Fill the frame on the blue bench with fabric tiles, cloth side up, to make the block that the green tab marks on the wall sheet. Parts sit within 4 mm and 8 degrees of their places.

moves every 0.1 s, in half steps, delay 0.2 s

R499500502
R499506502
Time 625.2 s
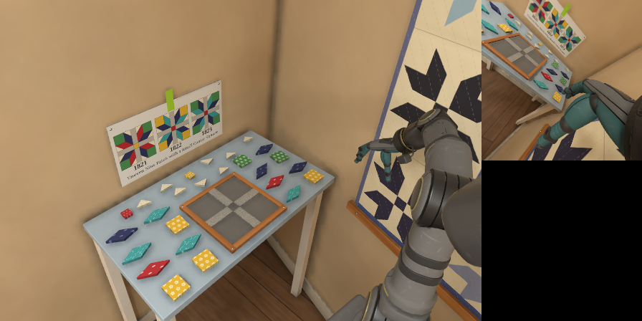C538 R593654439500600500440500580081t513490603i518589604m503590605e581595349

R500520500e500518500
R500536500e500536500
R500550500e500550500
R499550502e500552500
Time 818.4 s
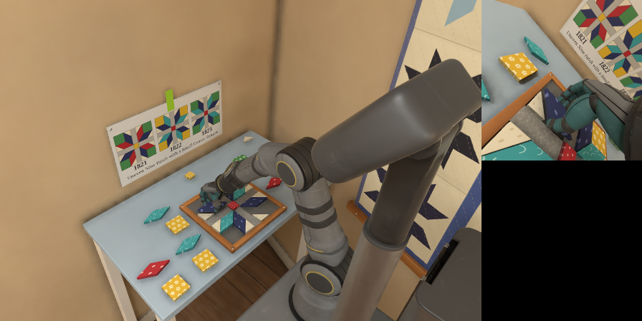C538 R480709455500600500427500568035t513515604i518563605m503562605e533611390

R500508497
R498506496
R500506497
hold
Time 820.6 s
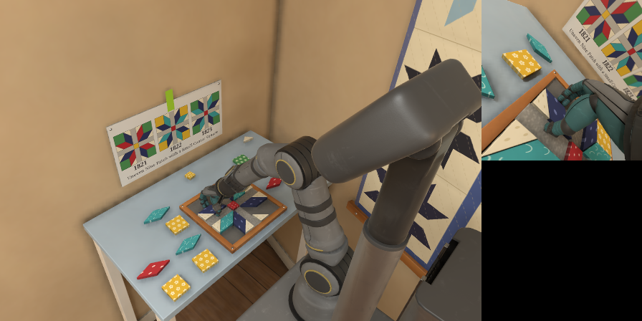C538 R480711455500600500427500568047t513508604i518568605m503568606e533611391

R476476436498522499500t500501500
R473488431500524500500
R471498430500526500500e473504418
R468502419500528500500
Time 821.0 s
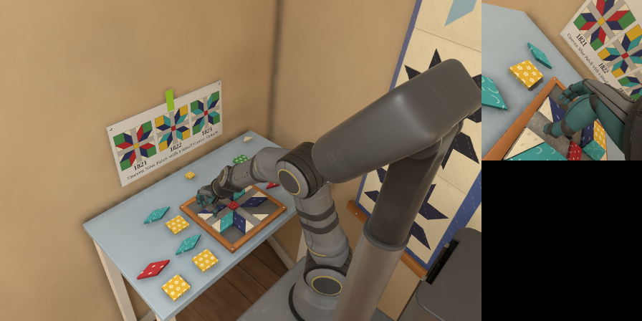C538 R477706448501600500432501574051t513507604i518570605m503570606e533609382

R463502409500532500500
R464504410502530501500
R468508421502526501500
R480514447500518500500
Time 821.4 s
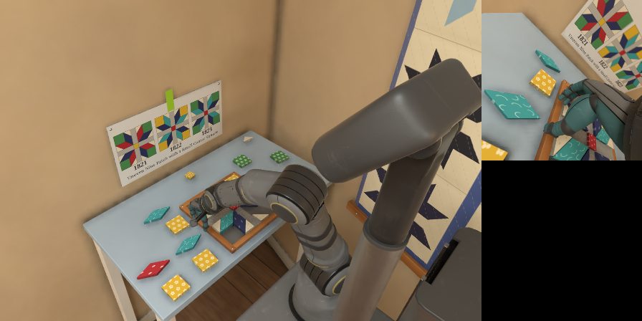C538 R472706434501600500446501584051t513507604i518570605m503571606e527611365

R488518471500512500500
R495514488
hold
hold
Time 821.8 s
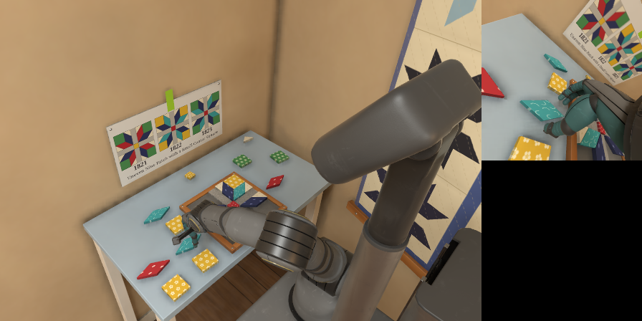C538 R467708423500600500458500591051t513507604i518570605m503571606e522619349

hold
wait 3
R499504504
R496510507500498500500
R493518508498496499500
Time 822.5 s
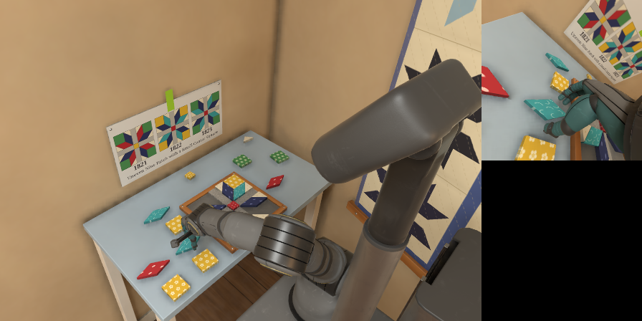C538 R467709422500600500458500591051t513507604i518570605m503571606e521619348

R493524508t500503500i500498500m501498500
R495524506t500504500i500497500
R499518504t500502500i500498500
R500510503t500503500i500498500m500498499
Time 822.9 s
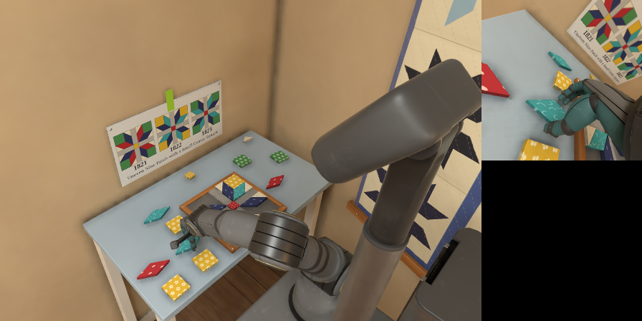C538 R466713423501600500457500590049t513509604i518570605m503570606e519620350

Rt500501500i499500500m500499500
Ri499500500
Rt500502500i500497500m500497500
Rt500508500i501491500m500492500
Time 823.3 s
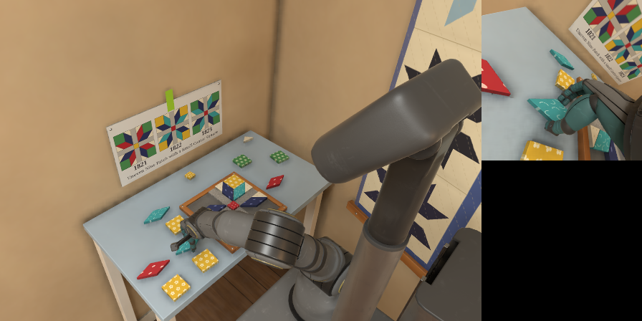C538 R466715423501600500457500590044t513511604i517568605m504568605e517620351

Rt500512500i501488500m500488500
Rt500501500i500499500m500499500
Rt500505499i500499499m500501499
Rt500509498i499498499m500500498
Rt500508499
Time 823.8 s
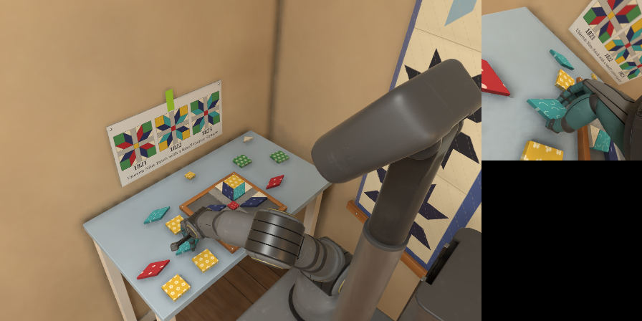C538 R466714423501600500457500590036t513514605i518562606m504562606e517620351

Rt500508499i500494499m500496499
hold
hold
R502488501
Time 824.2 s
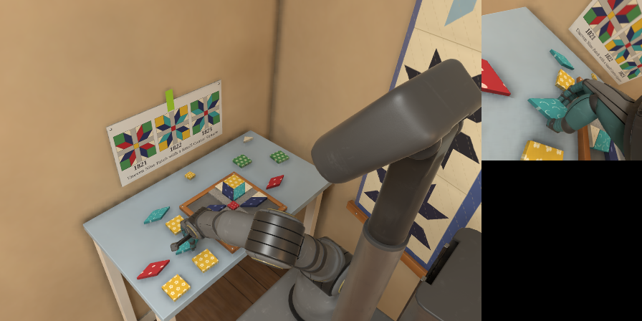C538 R466715423501600500457500590036t513516604i517564605m504564605e517620351

R503474503
R513456509500510500500
R528446519500520500500
R546458530500532500500
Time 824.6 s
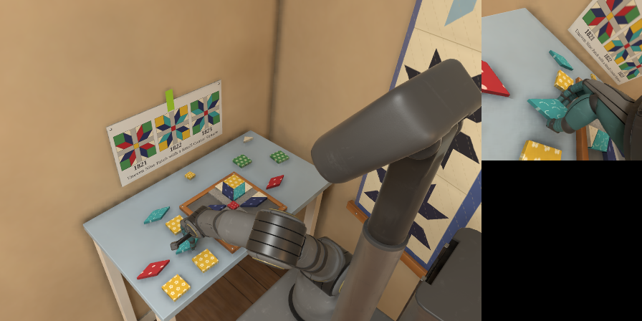C538 R466713423501600500457500590035t513515605i518563605m504563605e519620351

R558478537500540500500
R564494543500544500500
R565498544500544500500
R567500545500546500500
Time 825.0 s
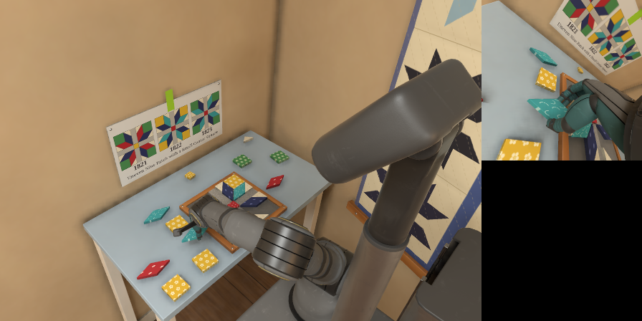C538 R473705427500600500473501596035t513515605i518563605m504563605e521621346

R565500544500546500500
R565500544500546500500
R565500544500546500500
R565500544501546498500
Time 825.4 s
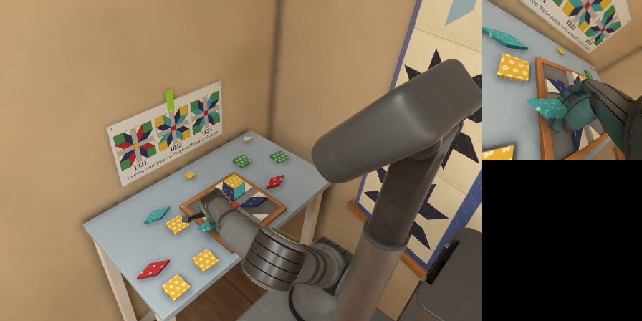C538 R485705435500600499501501600035t513515605i518563605m504563605e516625344

R565500544501546498500
R564500543501546498500
R565500544500544500500
R565500541500544500500t501508499m500497500
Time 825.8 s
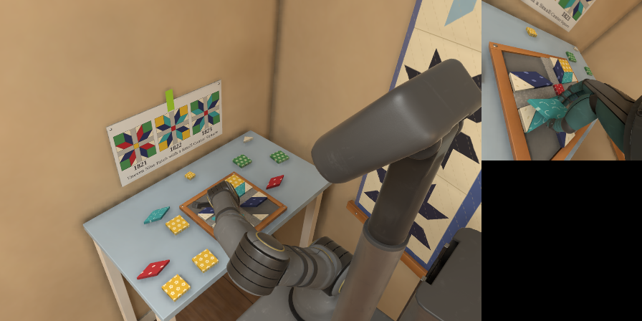C538 R497705443500600500529500596035t513515605i518563605m504563605e510630346

R564502540500544500500
R556504536500538500500
R546506532500532500500
R533510523500522500500
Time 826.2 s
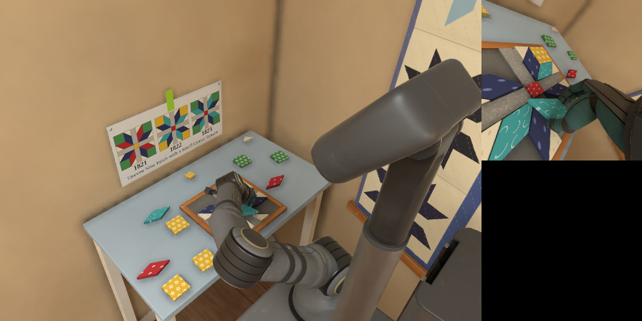C538 R508705450499600500555500584035t513515605i518563605m504563605e503634352

R519512514501514498500
R510510506
hold
hold
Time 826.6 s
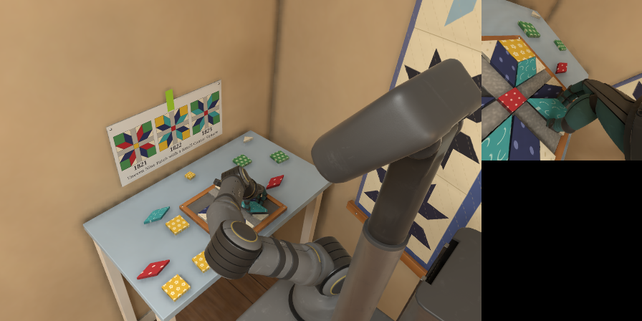C538 R515707454500600500567500574035t513515605i518563605m504563605e499636358

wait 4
R502502501
R502504501498502499500
R502506501
R500506503
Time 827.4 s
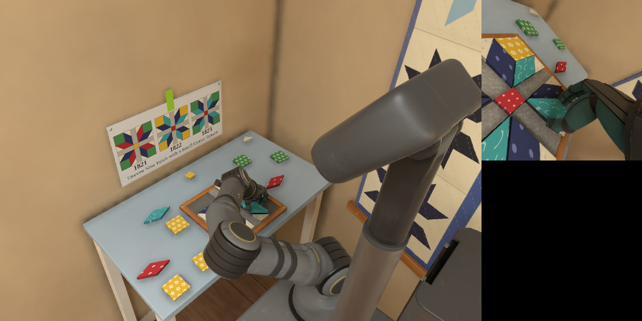C538 R515708454500600500568500573035t513515605i518563605m504563605e499637358

R502508501
R502508501
R502508501
R502506504499502502500
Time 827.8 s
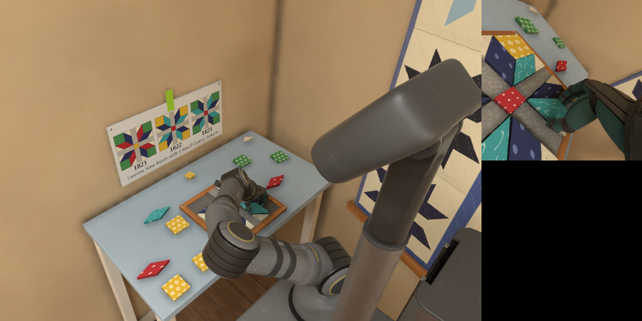C538 R516709454501600500569500573035t513515605i518563605m504563605e498638359

R502506504499504502500
R503506503
R502506501500504500500
R502504501
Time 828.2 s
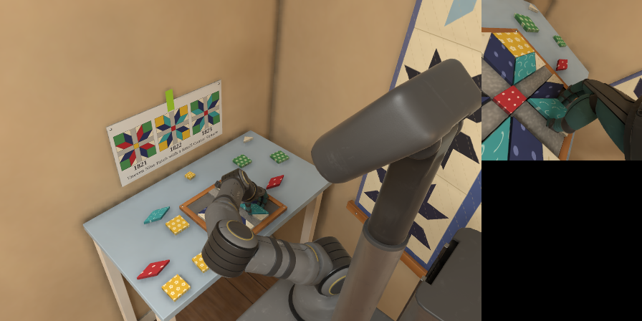C538 R516710455500600499569500572035t513515605i518563605m504563605e498638360

R500504503t501504500i499497500m500498500
Rt501500500i500499500m500499500
Rt500499500i500501500m500501500
Rt500499500i500502500m500502500
